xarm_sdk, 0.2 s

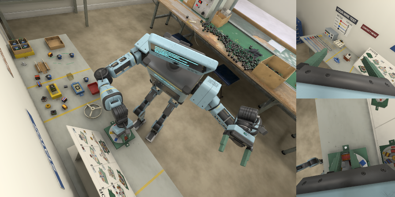R 553 43 47, 10 45 -89, 98 -22 0, 25. L 426 478 388, 93 17 -32, 25 -94 22, 110. Base. Camera 878 191 968, -57 -20 -79, -59 77 23
right.set_servo_cartesian([552.5, 43.2, 47.1, -179.8, -27.4, 77.4])
right.set_gripper_position(192)
left.set_servo_cartesian([426.4, 477.8, 387.7, 146.0, -67.1, 46.5])
left.set_gripper_position(850)
base.move(0.0, 0.0, 0.0)

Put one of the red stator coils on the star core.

right.set_servo_cartesian([549.5, 32.8, 48.1, -179.8, -27.4, 77.4])
right.set_gripper_position(4)
left.set_servo_cartesian([426.3, 477.6, 387.7, 146.0, -67.1, 46.5])
base.move(-0.1, -0.1, 0.0)
